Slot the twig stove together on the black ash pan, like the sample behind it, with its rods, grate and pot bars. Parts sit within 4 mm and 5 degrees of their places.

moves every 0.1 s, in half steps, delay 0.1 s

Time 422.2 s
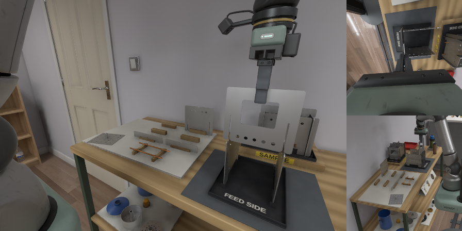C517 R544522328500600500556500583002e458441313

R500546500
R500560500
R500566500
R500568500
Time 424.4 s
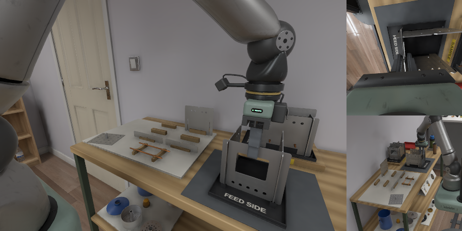C517 R544552328499600500556500583017e468446317

R494440538500498500500
R489456569
R482474593500498500500
R480488606
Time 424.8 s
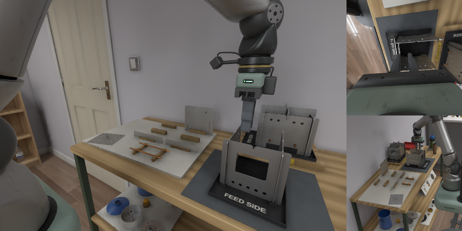C517 R542539340500600500556500583020e463444318

R480494606498498501504e495512544
R481498608
R481500608500498500504
R482502605
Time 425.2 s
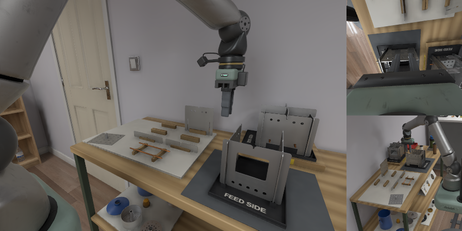C517 R538537364499600499554501584025e462446327

R481502608
R479502609500498500500
R480500606
R480502606502498499500
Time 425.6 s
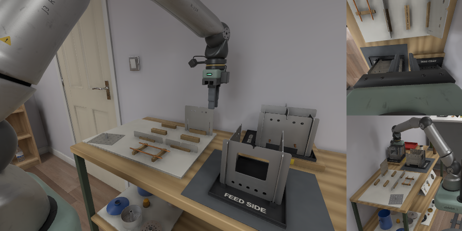C517 R534538387500600499553501585025e463451337

R481504608502498499503
R480506606
R481510603
R486516584500498500500
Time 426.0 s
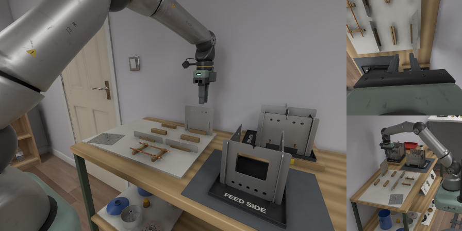C517 R529539411500600500553500585028e465459349

R492520558
R495514528
R498504508
hold
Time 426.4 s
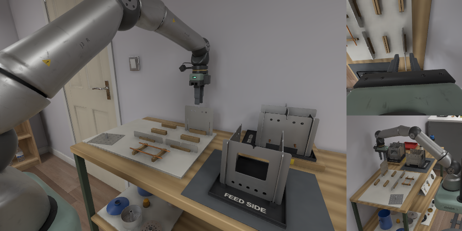C517 R528542422500600499552501585028e467467357

hold
R500524500502498499495
R502546499502498499490
R502552499
R500542500e500510512
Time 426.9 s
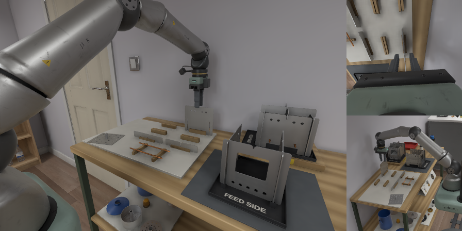C517 R528547422500600500551500586028e467468357

R500524500
hold
hold
R500500500500500500482
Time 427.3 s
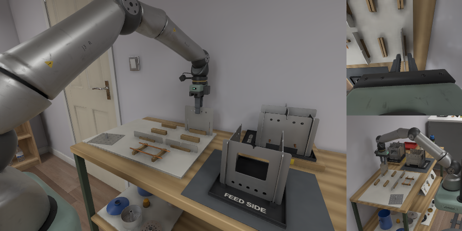C517 R528553422500600500551500586018e467469358

hold
hold
hold
R500476500
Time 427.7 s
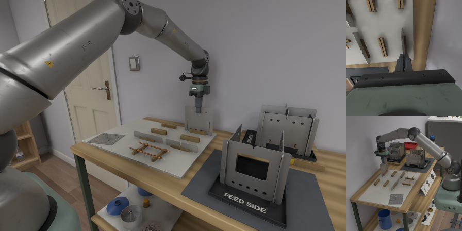C517 R528553422500600500551500586002e467469358

R502452496
R513440474
R525444451500502500500
R536444431500504500500
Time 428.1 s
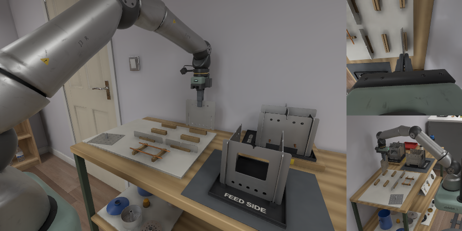C517 R529545419500600500551500586002e467467356

R541450423
R543454418500502500500
R543458418
R545458417
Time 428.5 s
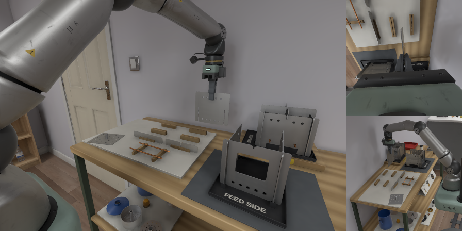C517 R539533401500600500553500585002e468460346

R545460417500502500500
R544460415
R545460417500502500500
R545462417
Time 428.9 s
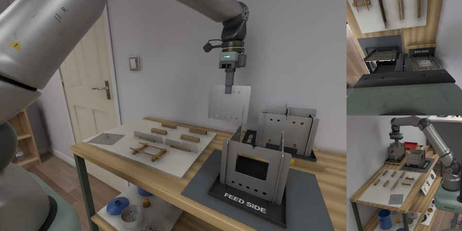C517 R547525384500600500554500584002e471455337

R544464415500502500500e513494474
R545468414
R544478420499502498500
R534500435
